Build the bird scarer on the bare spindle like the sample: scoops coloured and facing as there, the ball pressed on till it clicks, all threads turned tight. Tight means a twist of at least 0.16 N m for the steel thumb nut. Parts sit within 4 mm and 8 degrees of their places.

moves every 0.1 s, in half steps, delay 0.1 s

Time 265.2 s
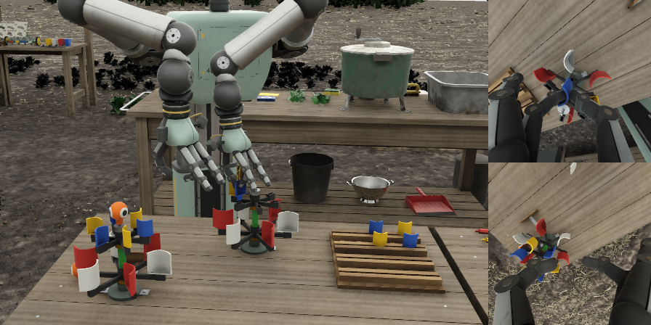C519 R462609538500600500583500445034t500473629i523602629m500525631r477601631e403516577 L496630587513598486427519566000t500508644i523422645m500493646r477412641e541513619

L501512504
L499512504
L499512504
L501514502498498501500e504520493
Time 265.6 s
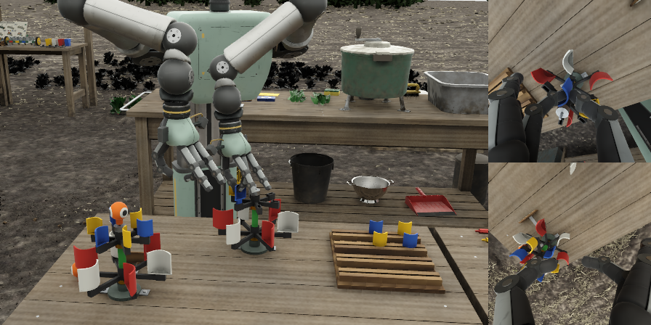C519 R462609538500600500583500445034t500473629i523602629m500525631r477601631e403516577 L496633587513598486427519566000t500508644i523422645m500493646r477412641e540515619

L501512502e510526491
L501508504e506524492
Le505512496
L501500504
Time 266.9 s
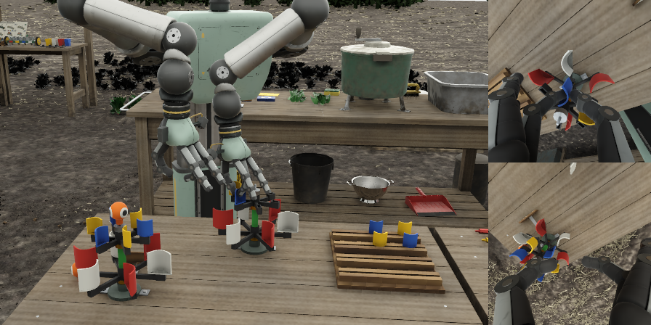C519 R462609538500600500583500445034t500473629i523602629m500525631r477601631e403515577 L496635587513598486427519565002t500510644i523422645m500490646r477412640e542520617

Lt500510500i500487493m500492500r500493495
Lt500508500i500484491
Lt500505500i500485491m500496500r500488491
Li500488491
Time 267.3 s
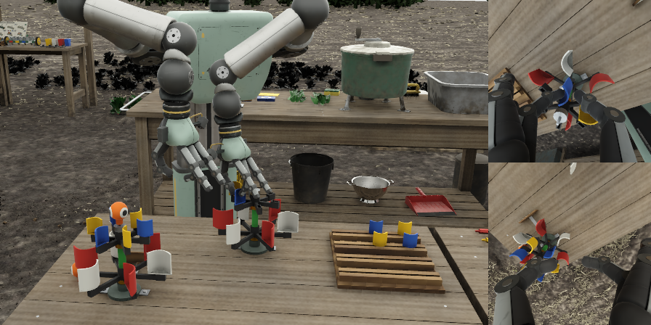C519 R462609538500600500583500445034t500473629i523602629m500525631r477601631e403515577 L496635587513598486427519565016t500517644i523410639m500484646r477409638e542520617

Li500490492
L501490502r500494495
L501476502
L507458502500496500500i500498498r500497497
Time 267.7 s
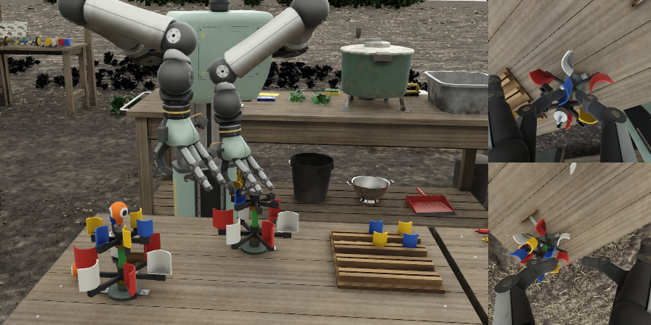C519 R462609538500600500583500445034t500473629i523602629m500525631r477601631e403515577 L496634587513598486427519565017t500518644i523399630m500483646r477400631e542519617

L518440503502488501500
L540444500506470500500
L566472498508446500500r500497497
L585498497510430499500
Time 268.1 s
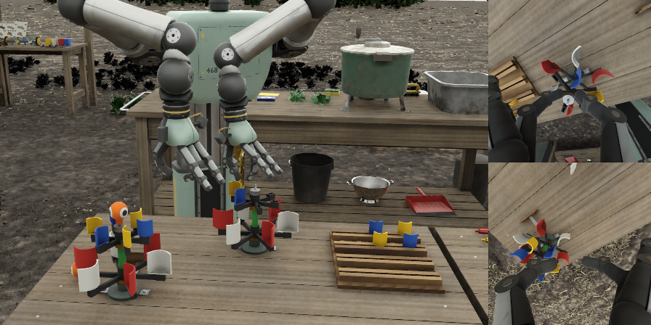C519 R461609538500600500583500445034t500473629i523602629m500525631r477601631e403515577 L502623586515598490417518553017t500518644i523398629m500483646r477400632e546513620

L592516499510426499500
L593526503507428502500
L599532507504428507500
L598536512500432513500
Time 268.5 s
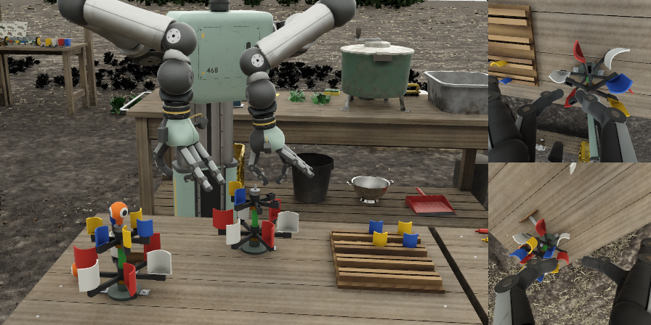C519 R462609538500600500583500445034t500473629i523602629m500525631r477601631e403515577 L521627586515599505401514503017t500518644i523398629m500483646r477400631e560518621

L602540513496434516500
L605540508498436513500
L606536503499436509500
L606534499501436502500
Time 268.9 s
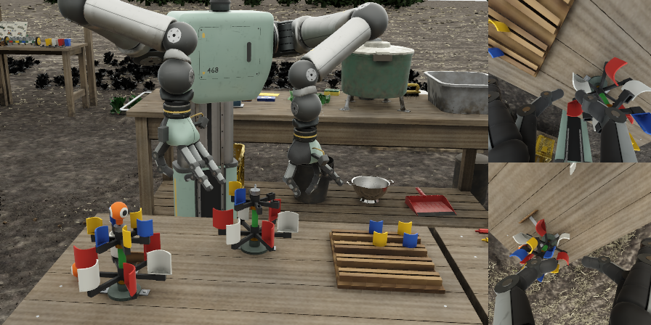C519 R462609538500600500583500445034t500473629i523602629m500525631r477601631e403515577 L543636588501600508411504454017t500518644i523398629m500483646r477400631e583527629

L603532495501436498500e545528530
L603530494503434495500
L605530493502434493500
L607532494502436493500
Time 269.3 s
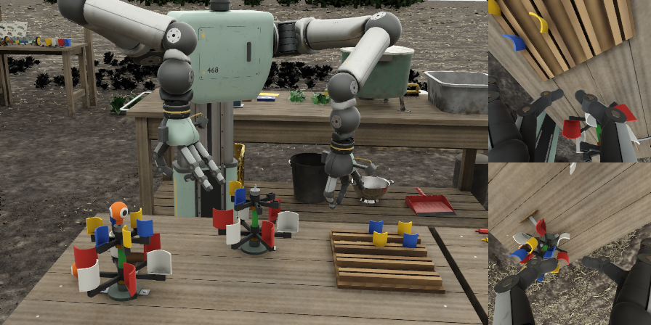C519 R462609538500600500583500445034t500473629i523602629m500525631r477601631e403515577 L565643587498600509443506418017t500518644i523398629m500483646r477400631e595534637

L607534494502436493500
L599538495502438493500
L587542496502446493500
L564540497502460493500
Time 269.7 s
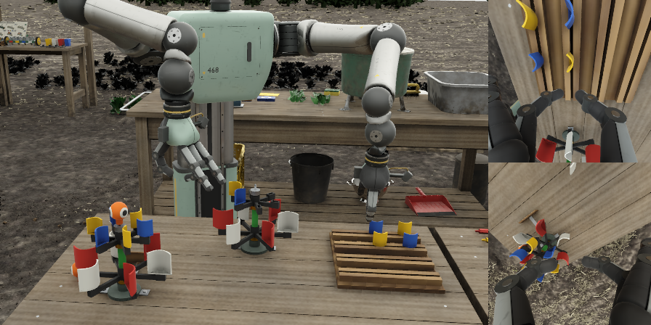C519 R462609538500600500583500445034t500473629i523602629m500525631r477601631e403515577 L588651586499599510487510401017t500518644i523398629m500483646r477400631e600541641

L533534498501478496500
L511522501499492498500
L501508502
hold
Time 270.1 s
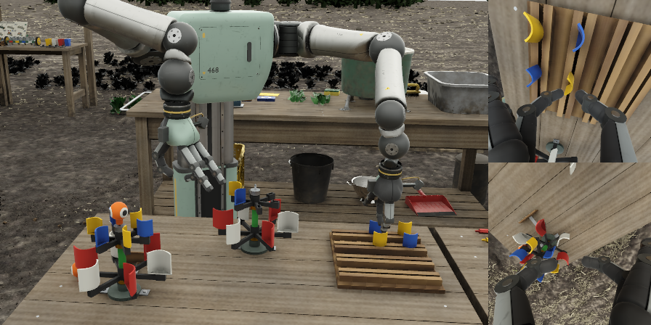C519 R462609538500600500583500445034t500473629i523602629m500525631r477601631e403515577 L595658585499599511502511401017t500518644i523398629m500483646r477400631e600548640

hold
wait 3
L496498501
hold
hold
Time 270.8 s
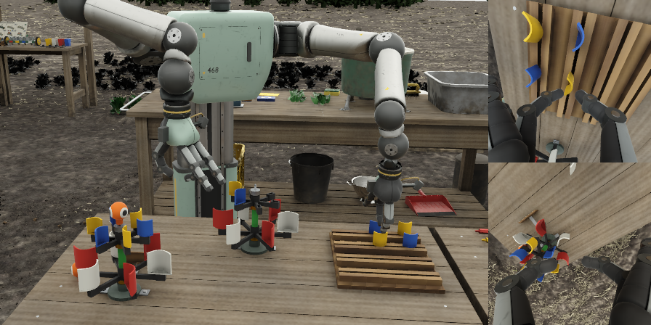C519 R462609538500600500583500445034t500473629i523602629m500525631r477601631e403515577 L594658585499599511502511401017t500518644i523398629m500483646r477400631e600548640

hold
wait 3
L501512504499498498500
L504528505499496498500
L502534506
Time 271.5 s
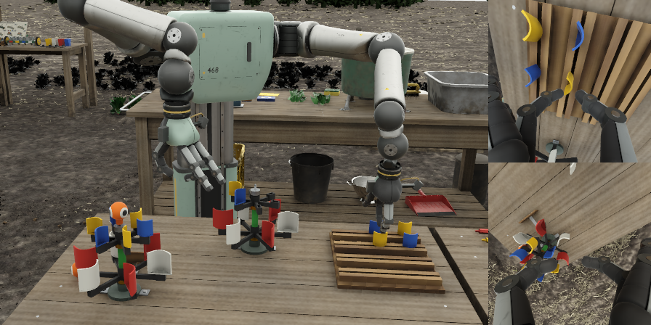C519 R462609538500600500583500445034t500473629i523602629m500525631r477601631e403515577 L594660585500599511503511401017t500518644i523398629m500483646r477400631e600550640

L501530504t500499500m500501500r500498498
L499520504t500496500m500504500
L499508502
Lm500504500r500497497
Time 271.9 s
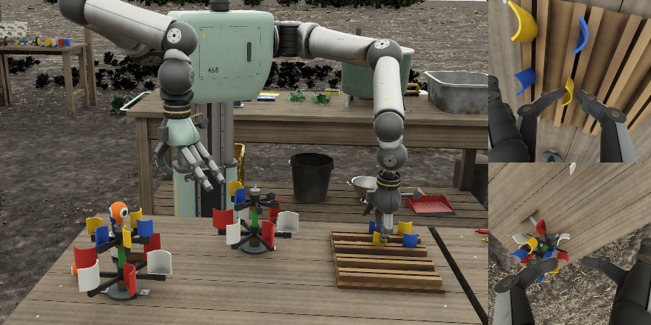C519 R462609538500600500583500445034t500473629i523602629m500525631r477601631e403515577 L595666585500599511504511401014t500516644i523398629m500485646r477400632e599553639

Lt500496500m500504500
Lt500496500m500504500
Lm500504500
Lt500496500m500504500
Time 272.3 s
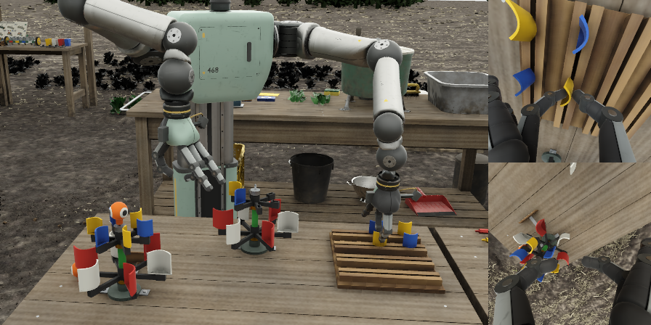C519 R462609538500600500583500445034t500473629i523602629m500525631r477601631e403515577 L594666585500599511504511401006t500513644i523398629m500489646r477401632e599553639

Lt500496500m500504500
Lm500504500
L501496502t500498499m500504498r500497497
L501484504t500494497i500504504m500512494r500499499
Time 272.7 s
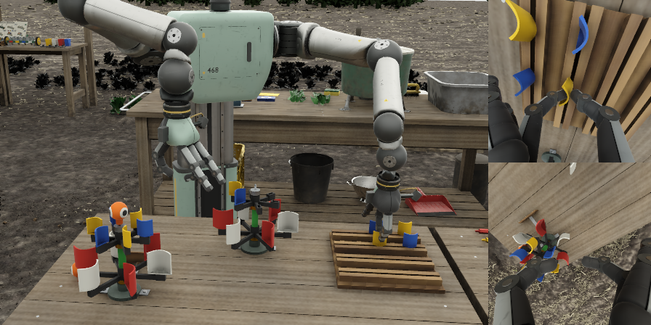C519 R462609538500600500583500445034t500473629i523602629m500525631r477601631e403515577 L594666585500599511504511401001t500510645i523398629m500491647r477401632e599553639

L497468503500502500500t500489494i500506505m500519489r500502502
L475452501498510501500t500487493i500506505m500520489r500505504
L448444501498522501500t500487494i500506505m500520490r500506505e496458493
L417440502498536501500t500487494i500506505m500520490r500506504
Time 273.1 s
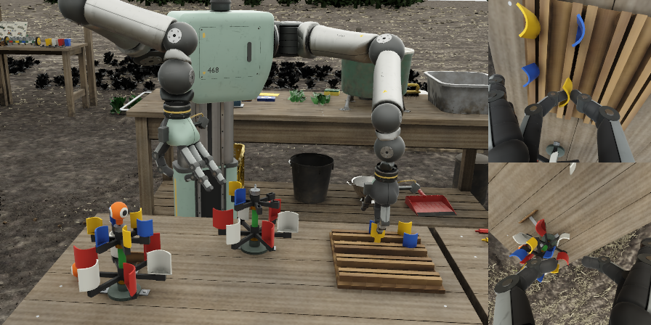C519 R462609538500600500583500445034t500473629i523602629m500525631r477601631e403515577 L591658585500600510498510400000t500509644i523403634m500493645r477405635e600549640

L396442501498544501500i500507505m500521489r500505503
L383442500498550501500i500506505r500503502
L383446500500550500500
L380446499501552502500i500504502
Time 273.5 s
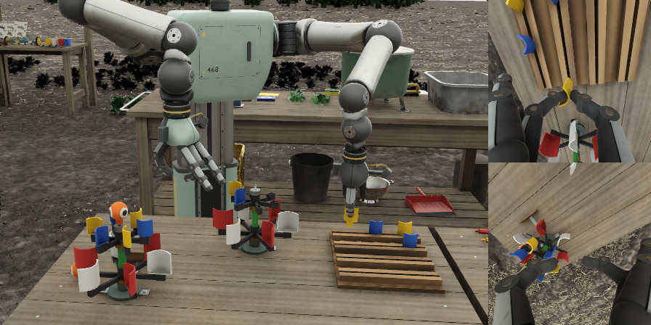C519 R462609538500600500583500445034t500473629i523602629m500525631r477601631e403515577 L569646585503600508465508407000t500509644i523409639m500493646r477414642e597539637

L383446500501552502500i500502501
L382446503500552500500e436460461
L384446502500550500500e428458462
L382446503500550500500
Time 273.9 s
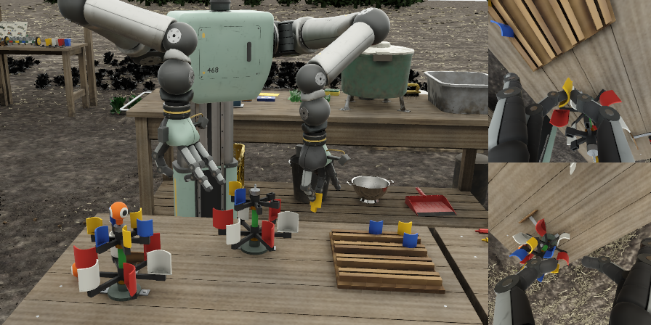C519 R462609538500600500583500445034t500473629i523602629m500525631r477601631e403515577 L544635584506600506433509426000t500509644i523416643m500493646r477413642e585531629

L381448501500552500500
L385456502502552499500
L394464501502548499500
L417482502500536500500
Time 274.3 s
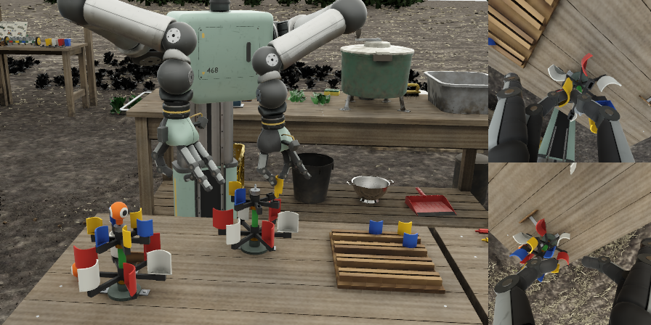C519 R462609538500600500583500445034t500473629i523602629m500525631r477601631e403515577 L519625583509600504410510457000t500509644i523416643m500493646r477413642e567523622

L445502504500524500500
L474512504500512500500
L495514504
L503512503
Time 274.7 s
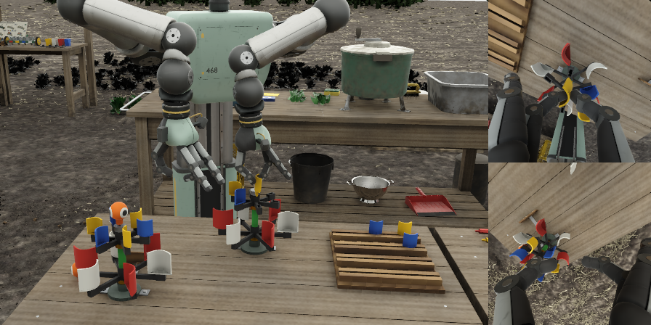C519 R461609538500600500583500445034t500473629i523602629m500525631r477601631e403515577 L508626583510599503405511472000t500509644i523416643m500493646r477413642e556522619

L502508501
hold
hold
L501498504
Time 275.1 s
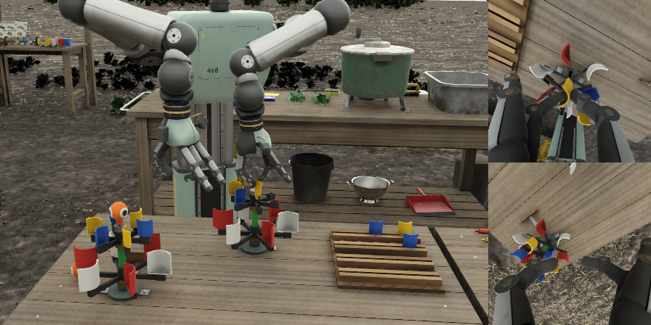C519 R462609538500600500583500445034t500473629i523602629m500525631r477601631e403515577 L508627583510599503405510472000t500509644i523416643m500493646r477413641e556523618

hold
hold
hold
L503498503
L504498505
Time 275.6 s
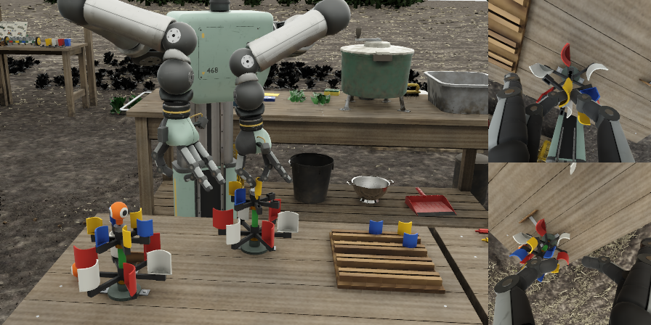C519 R462609538500600500583500445034t500473629i523602629m500525631r477601631e403515577 L508627583510599503405510472000t500509644i523416643m500493646r477413641e556523618

hold
hold
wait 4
L502500499
L503504497499500498500
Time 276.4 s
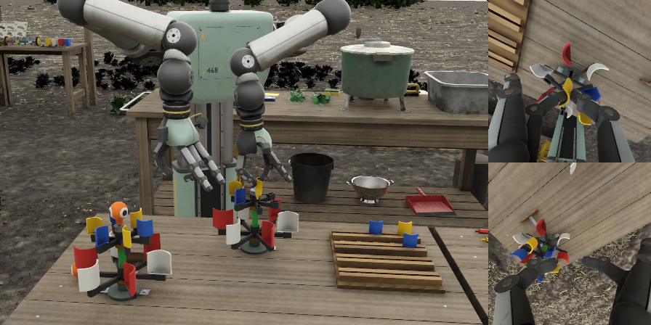C519 R462609538500600500583500445034t500473629i523602629m500525631r477601631e403515577 L509627583510599503405510472000t500509644i523416643m500493646r477413641e556523618

L504506493498500494500
L505508490498500494500
L503506491498500494500
L503506495
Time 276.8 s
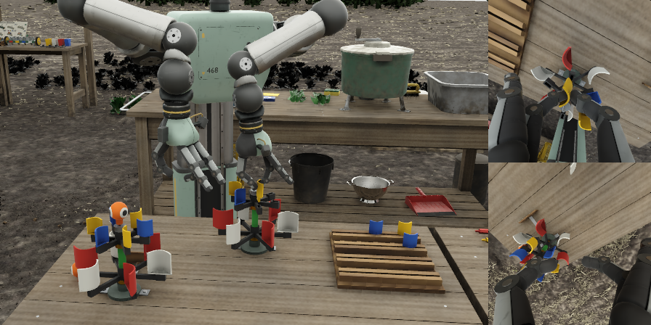C519 R462609538500600500583500445034t500473629i523602629m500525631r477601631e403515577 L509629581513599502405513472000t500509644i523416643m500493646r477413641e554524618

L502508499499500498500
L502510501
L501512504
L501514504
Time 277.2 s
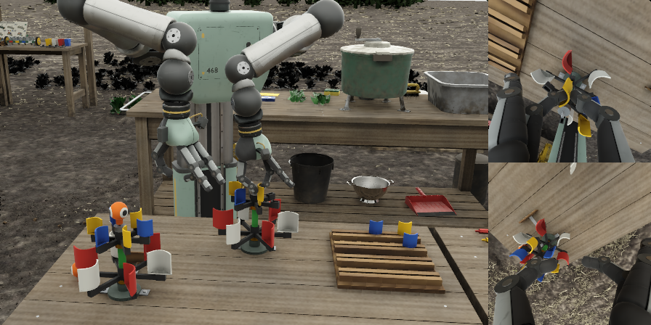C519 R462609538500600500583500445034t500473629i523602629m500525631r477601631e403515577 L510631580515599502405515472000t500509644i523416643m500493646r477413641e552526617

L499514504
L499514504
L501512504
L503508503
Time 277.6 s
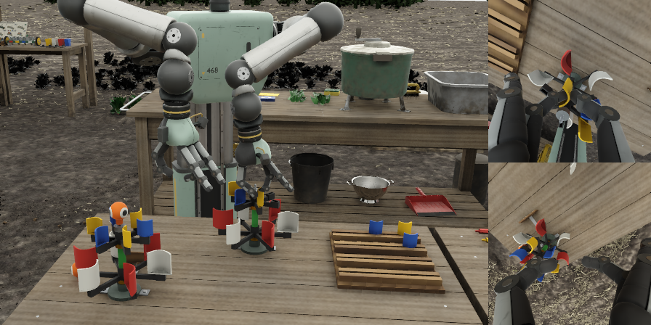C519 R462609538500600500583500445034t500473629i523602629m500525631r477601631e403515577 L510634580515599502405515472000t500509644i523416643m500493646r477413641e551527616

Lt500486493
hold
hold
hold
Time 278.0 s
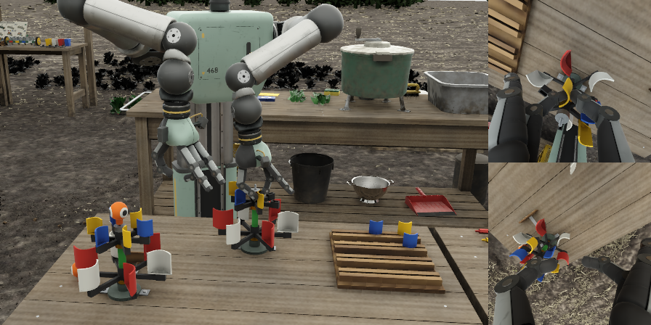C519 R462609538500600500583500445034t500473629i523602629m500525631r477601631e403515577 L510635580515599502405515472000t500509644i523416643m500493646r477413641e551528616

hold
Lt500488494m500519490r500498499
Lt500494497i500498499m500509496r500499500
Lt500501500i500499500m500500501
Lm500499500
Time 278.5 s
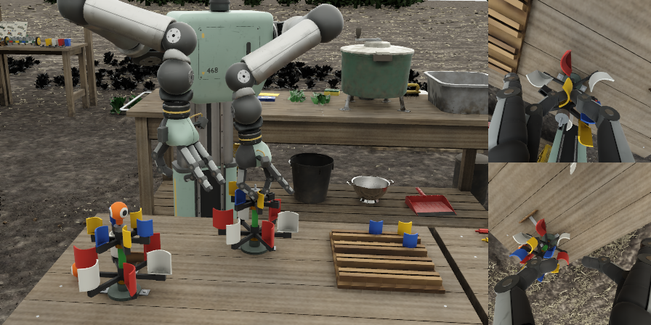C519 R462609538500600500583500445034t500473629i523602629m500525631r477601631e403515577 L510635580515599502405515472000t500509644i523416643m500493646r477412641e551528616

Lt500501500
Li500501500m500499499
Lt500502500i500497498m500498500r500497498
Lt500507500i500494496m500493500r500494496
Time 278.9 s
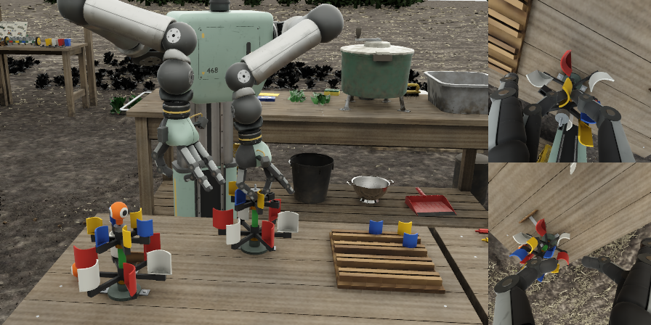C519 R462609538500600500583500445034t500473629i523602629m500525631r477601631e403515577 L510635580515599502405515472002t500511644i523416643m500491646r477414642e551528616

Lt500508500i500488492m500492500r500491493
Lt500506500i500488492m500494500r500493495
Lt500503501i500489492r500490492
L501488502i500492494r500490492
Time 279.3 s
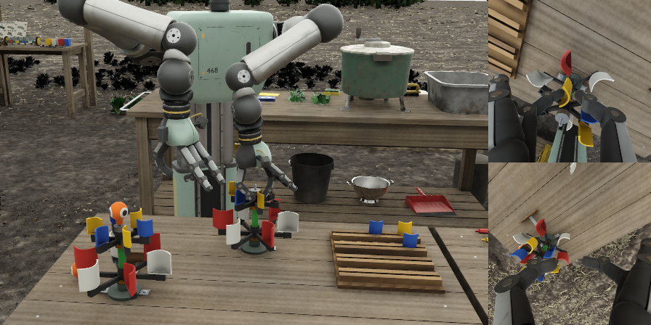C519 R462609538500600500583500445034t500473629i523602629m500525631r477601631e403515577 L510635580515599502405515472016t500517644i523404635m500484646r477408638e551528616

L501470502
L510448505i500497497r500493494
L524432511500496500500i500498498r500496496e518448518
L557454522502490499500r500497497e535446525
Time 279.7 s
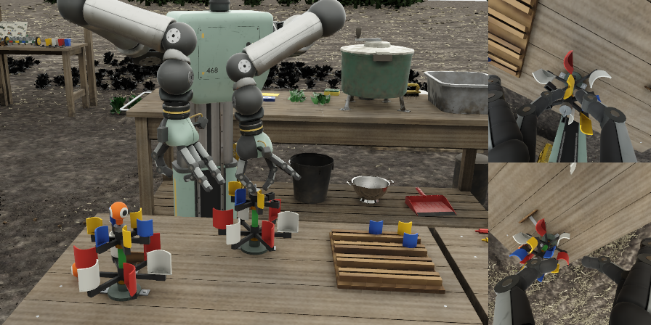C519 R462609538500600500583500445034t500473629i523602629m500525631r477601631e403515577 L511628581515599502405515471017t500518645i523399630m500484646r477399631e553524617

L594494534503484497500i500499499e560472525
L616528538504474499500e585506524
L621542532502466501500e598532526
L618546524501454504500e604546533
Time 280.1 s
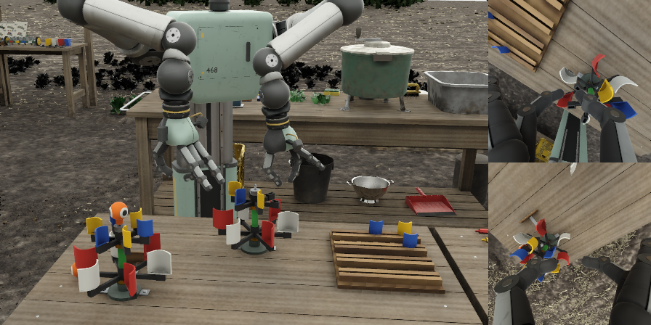C519 R462609538500600500583500445034t500473629i523602629m500525631r477601631e403515577 L531627587515599506411516457017t500518645i523398629m500483646r477398629e565518623

L615542519498444507500
L614540517498438507500
L612540518498434507500
L611538522499436504500
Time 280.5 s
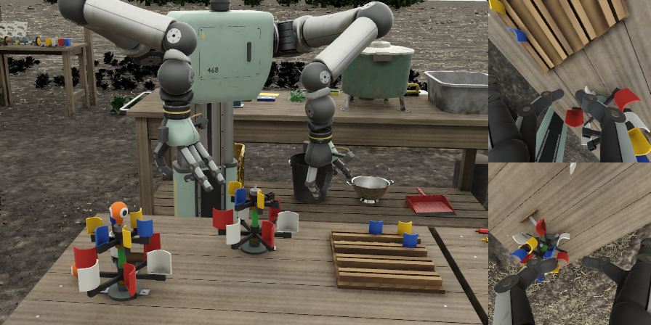C519 R462609538500600500583500445034t500473629i523602629m500525631r477601631e403515577 L558638591505599510441511420017t500518645i523398629m500483646r477397629e592529635

L615538525501438504500
L612536532500442500500
L613538541499446496500e551528556
L601542542499454496500e540522548
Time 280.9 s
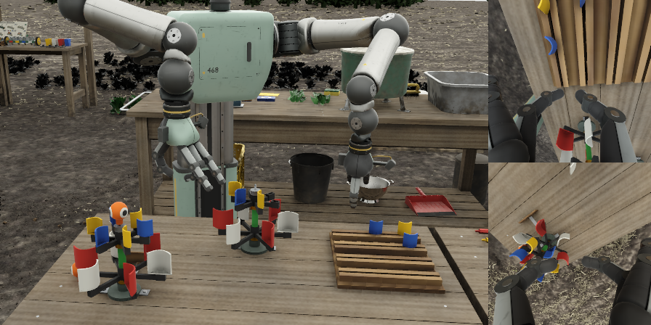C519 R462609538500600500583500445034t500473629i523602629m500525631r477601631e403515577 L580646597500599511476511404017t500518645i523398629m500483646r477397629e603535645

L590548541499458496500e535534546
L564546531499472496500e521540529
L530538516499488498500
L507522504499496498500
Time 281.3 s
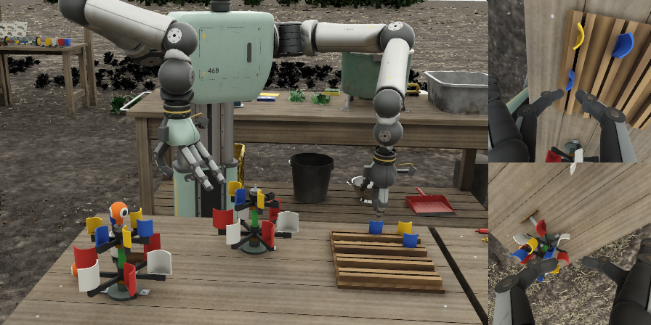C519 R462608538500600500583500445034t500473629i523602629m500525631r477601631e403516578 L596656604499599511502511401017t500518645i523398629m500483646r477397629e611542655

hold
hold
hold
L501498502
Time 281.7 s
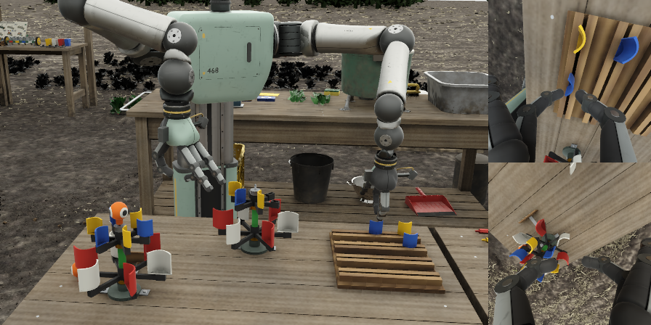C519 R462609538500600500583500445034t500473629i523602629m500525631r477601631e403516577 L596658604499599511503511401017t500518645i523398629m500483646r477397629e611543655

hold
hold
hold
hold
hold
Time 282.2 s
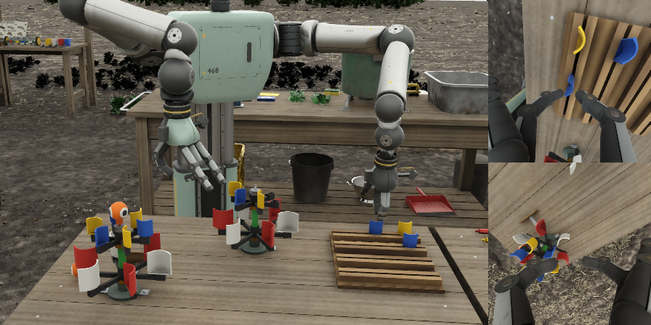C519 R462609538500600500583500445034t500473629i523602629m500525631r477601631e403516577 L597658604499599511503511401017t500518645i523398629m500483646r477397629e611543655

hold
hold
L496498501
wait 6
L497514503500498500500
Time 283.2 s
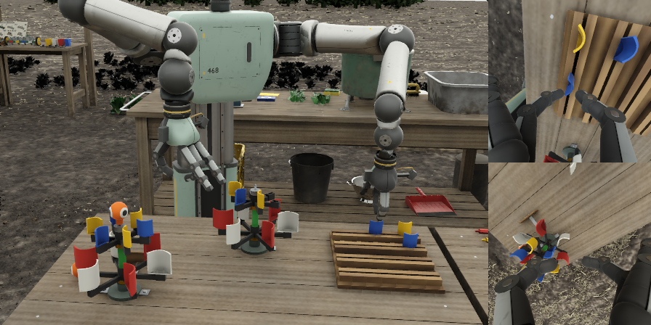C519 R462609538500600500583500445034t500473629i523602629m500525631r477601631e403516577 L596658604499599511502511401017t500518645i523398629m500483646r477397629e611543655

L497530503
L499536502499498498500
L498532501t500498500m500501501
L499520502t500494500m500504501
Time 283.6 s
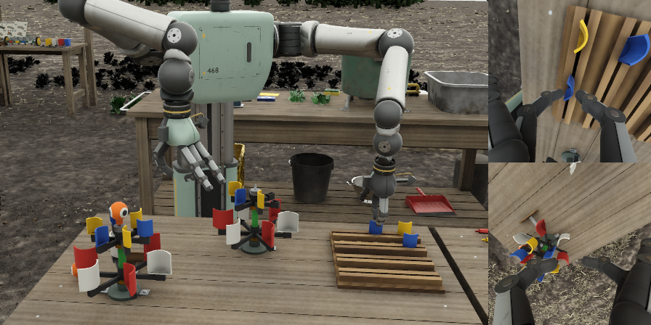C519 R462609538500600500583500445034t500473629i523602629m500525631r477601631e403516578 L596663604500599511504511401017t500518645i523398629m500483646r477397629e610547654

L499508502m500504500
Lt500494500m500506500
Lt500494500m500506500
Lt500494500m500505500
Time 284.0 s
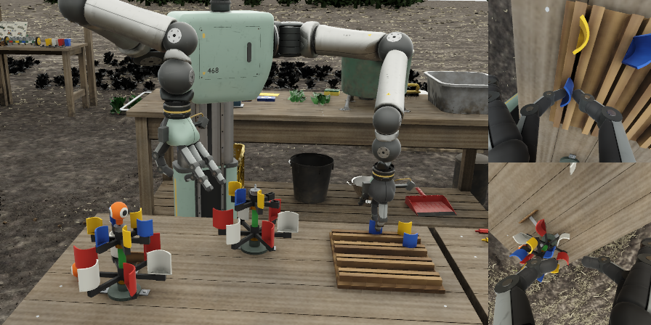C519 R462609538500600500583500445034t500473629i523602629m500525631r477601631e403516578 L596666604500599510504510401008t500513645i523398629m500487647r477397629e610549653

Lt500494500m500506500
Lt500497498m500505498
Lt500493496i500504503m500512494r500504503
Lt500488493i500506505m500519489r500506505
